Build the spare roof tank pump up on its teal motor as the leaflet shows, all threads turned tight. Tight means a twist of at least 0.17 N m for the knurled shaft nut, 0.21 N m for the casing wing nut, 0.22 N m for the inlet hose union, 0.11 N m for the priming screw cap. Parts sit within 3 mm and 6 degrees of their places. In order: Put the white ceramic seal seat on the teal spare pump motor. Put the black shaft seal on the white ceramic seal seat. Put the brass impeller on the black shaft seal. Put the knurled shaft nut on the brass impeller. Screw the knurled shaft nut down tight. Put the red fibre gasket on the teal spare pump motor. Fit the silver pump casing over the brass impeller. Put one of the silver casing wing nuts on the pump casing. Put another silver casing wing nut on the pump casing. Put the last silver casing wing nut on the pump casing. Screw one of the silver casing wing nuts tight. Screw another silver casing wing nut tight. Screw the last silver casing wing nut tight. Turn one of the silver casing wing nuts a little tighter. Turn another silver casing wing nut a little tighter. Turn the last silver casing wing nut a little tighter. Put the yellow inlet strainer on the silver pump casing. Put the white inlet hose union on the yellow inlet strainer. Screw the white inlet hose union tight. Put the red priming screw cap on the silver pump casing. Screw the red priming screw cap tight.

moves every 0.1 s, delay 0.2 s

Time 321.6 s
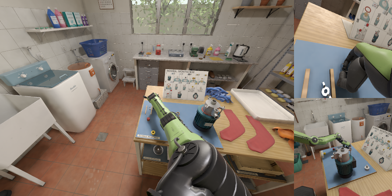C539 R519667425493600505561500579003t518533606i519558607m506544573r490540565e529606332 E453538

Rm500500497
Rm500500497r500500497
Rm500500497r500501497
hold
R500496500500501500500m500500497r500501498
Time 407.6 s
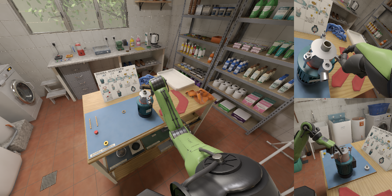C543 R512619383501600503515497599000t533578594i530615620m505540564r490538559e540618310 E473542

R504500494i497496501
R503500493i498495502
R501500493i498494502
R499500493i499494502
R499500495i500493502
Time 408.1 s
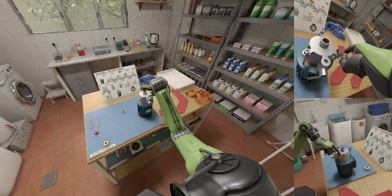C543 R513619380501600504517496599000t533578594i527614620m505540564r490538559e541619309 E473542

R499500497
Ri501494502
Ri501494502
Ri502494502
Ri502494502
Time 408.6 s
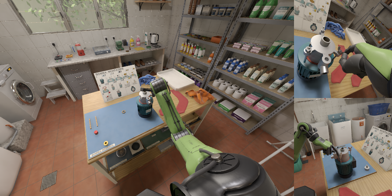C543 R513619379501600503517497599000t533578594i527609621m505540564r490538559e541620308 E473542

hold
Ri502497501
R499500499
R498500497500499500500i501499501
R497500496i501500501
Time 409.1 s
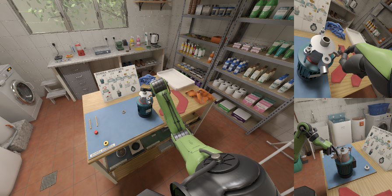C543 R513619379501600503517497599000t533578594i528605622m505540564r490538559e541620308 E473542

R495500496500498500500i501501500
R495500496500498500500i502502500
R494500497500497500500
R494500498500497500500i502501500
R493500500500497500500i501498500
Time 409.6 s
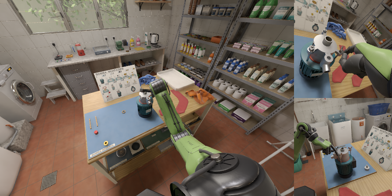C543 R512619377500600504515496599000t533578594i528609622m505540564r490538559e541620307 E473542

R493500501
R493500502500497500500i502499500
R493500503i503502499
R493500504500498500500i504503499
R494500505500498500500
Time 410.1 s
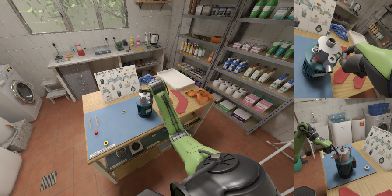C543 R510619378500600504511496599000t533578594i527608622m505540564r490538559e539621307 E473542

R495500506500498500500i504503498
R496500507
R497500507500499500500i503504498
R498500507i502505498
R500500507i502507497
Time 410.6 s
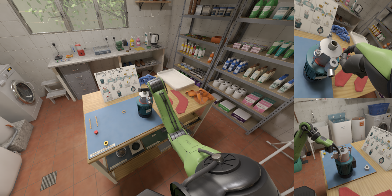C543 R508619380500600503509497600000t533578594i529606622m505540564r490538559e537620308 E473542

R501500507i500506497
R503500506500501500500
R504500505500502500500i499503499
R505500504500502500500
R505500503500502500500i498503499
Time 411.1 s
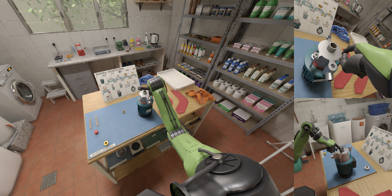C543 R508619383501600503509497600000t533578594i531609621m505540564r490538559e537619310 E473542

R505500502500502500500
R506500501500502500500i497503500
R507500500500503500500i497503500
R507500498i496503500
R506501497500502500500
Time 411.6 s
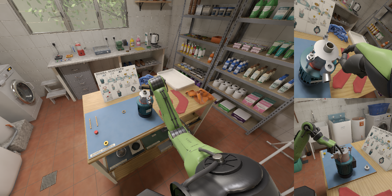C543 R510619384501600503512497599000t533578594i531611621m505540564r490538559e538618310 E473542

R506501496500503500500i497502499
R506500495i497499500
R505500494500502500500i497498501
R504500494
R503500493i498497502
